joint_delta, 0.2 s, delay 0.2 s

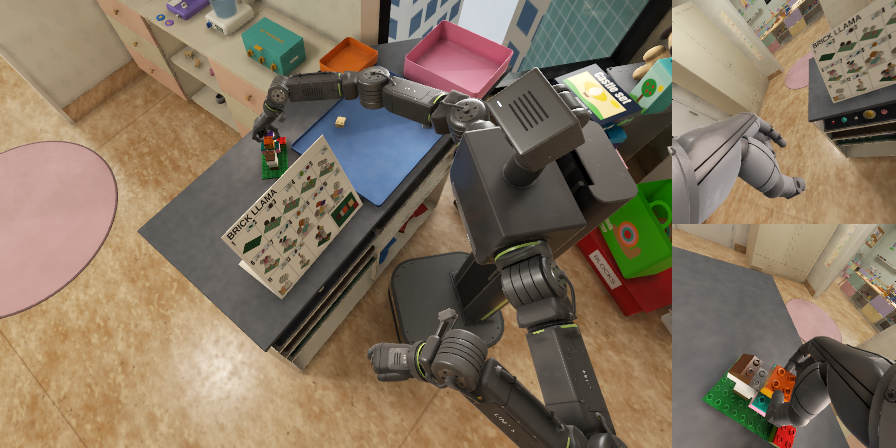R joints 68 54 -68 43 94 -55 -12, 617 -494 112, -11 18 -98, 99 -5 -12, 16, tips 14 19 91, 14 58 92, 6 37 53, -8 36 48, -18 35 44. L joints 134 90 -102 134 94 -81 31, 381 300 361, 0 0 -100, -97 26 0, 30, tips 13 -10 104, 12 -69 105, 5 -37 63, -8 -34 55, -17 -32 50. Torso joints 720. Base. Camera 454 389 1157, -2 -45 -89, -99 15 -6

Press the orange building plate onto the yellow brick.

R516468501436505468486485t499502499i501495499m500500501r500500500l501499501 L501501501501501499501501t499500501i500500500m500500500r500500499l500500500 B500500500
